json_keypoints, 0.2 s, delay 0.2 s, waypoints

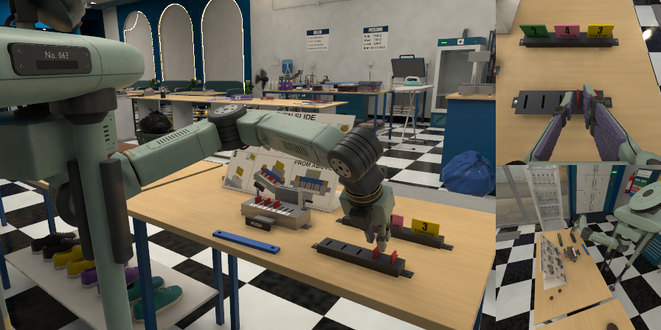R 366 -586 67, 51 -23 -83, -42 -91 0, 16. Base. Camera -380 -508 415, 94 24 -26, 24 -97 -3
{"arm": {"points": [304.4, -558.5, 166.2, 373.2, -569.8, 66.9, 358.1, -602.5, 66.7]}, "base": [0.0, 0.0, 0.000]}

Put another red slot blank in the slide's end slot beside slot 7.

{"arm": {"points": [306.8, -558.5, 154.6, 374.4, -569.6, 54.5, 359.4, -602.3, 54.4]}, "base": [0.5, -0.2, 0.000]}
